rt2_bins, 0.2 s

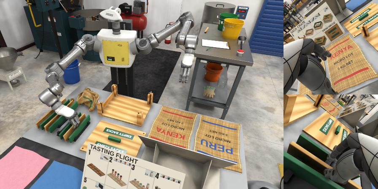R 799 -135 53, 3 10 -99, 23 97 11, 5, tips 17 40 134, 24 61 135, 6 62 135, -11 61 131. L 481 526 273, 0 -1 -100, -99 16 0, 104, tips 9 10 133, 25 -112 135, 6 -113 135, -11 -113 131. Base. Camera 1584 356 918, -80 -7 -60, -11 99 2

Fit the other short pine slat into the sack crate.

0 128 128 129 128 128 128 255 128 128 128 128 128 128 128 128 128 128 129 128 128 128 128 128 128 128 0 128 128 128 128 128 128 128 128 128 128 128 128 128 128 128
